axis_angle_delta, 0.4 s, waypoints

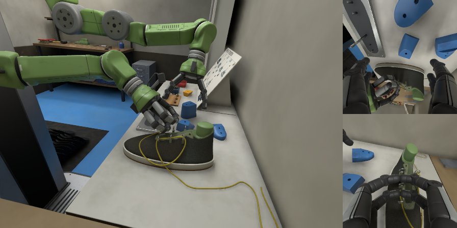R 583 -1 93, 80 -16 -58, 0 -96 26, 0, tips 19 -6 132, 18 6 132, -18 7 133, -18 -6 133. L 596 146 116, -11 -43 -90, 99 -3 -11, 126, tips 18 74 147, 18 -74 147, -18 -74 147, -18 74 147. Base. Camera 639 -397 349, -14 87 -47, 98 20 7

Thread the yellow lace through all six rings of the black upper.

right position: 0.7 -0.3 0.3; rotation: 0.62 0.76 -0.22 1.6; gripper: 0.0; thumb: 0.0 0.5 -0.3; index: 0.0 -0.7 -0.5; middle: 0.0 -0.8 -0.4; ring: 0.0 0.8 -0.5
left position: 0.0 0.0 0.0
base: 0.0 0.0 0.0
